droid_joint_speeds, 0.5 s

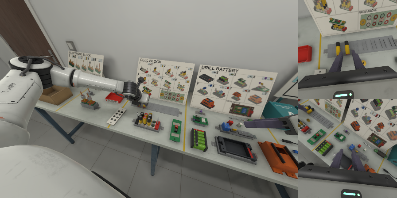R joints 78 61 -69 106 -95 67 4, 557 -226 182, 45 36 -82, 63 -77 0, 36. L joints 98 55 -118 108 -129 56 79, 575 301 58, 57 9 -82, 16 -99 0, 37. Torso joints 388. Base. Head 27 40. Camera 146 39 517, 68 35 -64, 46 -89 0

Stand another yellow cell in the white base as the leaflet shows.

[0.00, 0.00, 0.00, 0.00, 0.00, 0.00, 0.00, 0.72, -0.15, -0.09, 0.00, -0.17, -0.08, -0.11, 0.03, 0.71, 0.000, 0.000, 0.000, 0.000, 0.00, 0.00]
